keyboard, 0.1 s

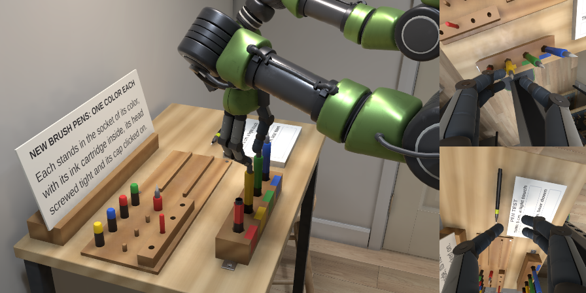R 55 446 1157, 0 100 -1, 100 0 -8, 30, tips 0 -24 145, 12 23 147, -12 23 146. L 55 420 773, 8 99 10, 67 -13 73, 23, tips 0 20 145, 12 -20 146, -12 -20 146. Base. Camera 585, 0 47 88, 100 -1 0

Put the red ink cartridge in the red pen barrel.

L> a17 f7 s5 k1 q4 j1 x11
